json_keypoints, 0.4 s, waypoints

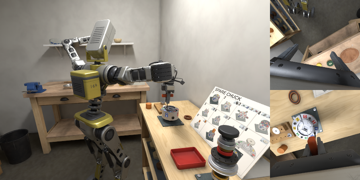R 263 -414 167, -2 3 -100, -77 -64 0, 15. L 330 317 410, 0 0 -100, 0 100 0, 110. Base. Camera -551 -799 509, 74 60 -28, 62 -78 -3
{"right": {"points": [265.3, -417.5, 287.3, 276.7, -403.2, 167.4, 249.8, -425.6, 167.3]}, "left": {"points": [330.0, 317.1, 530.2, 330.1, 381.9, 410.1, 330.3, 251.9, 410.3]}, "base": [0.0, 0.0, 0.000]}

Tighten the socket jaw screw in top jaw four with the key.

{"right": {"points": [264.3, -417.6, 281.2, 275.6, -417.1, 161.4, 256.4, -411.5, 161.2]}, "left": {"points": [331.3, 315.8, 530.4, 331.2, 380.7, 410.4, 331.4, 250.7, 410.4]}, "base": [0.1, 0.0, 0.000]}
